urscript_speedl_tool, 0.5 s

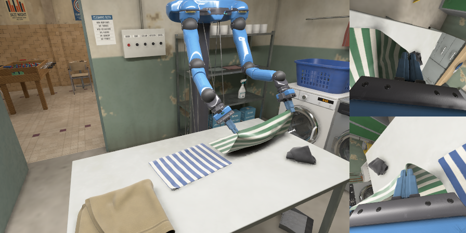R 288 475 914, 56 71 -42, -82 53 -20, 2. L 688 469 1140, 21 81 -55, 40 -59 -70, 6. Base. Camera 1476, -1 39 92, 100 3 0

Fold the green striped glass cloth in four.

speedl(in_tool([-0.048, 0.032, 0.006, 0.05, -0.03, 0.06]), a=5) # right
rq_move(255) # right
speedl(in_tool([0.002, -0.061, -0.015, -0.04, 0.00, 0.00]), a=5) # left
rq_move(236) # left
set_base([0.000, 0.000, 0.000])
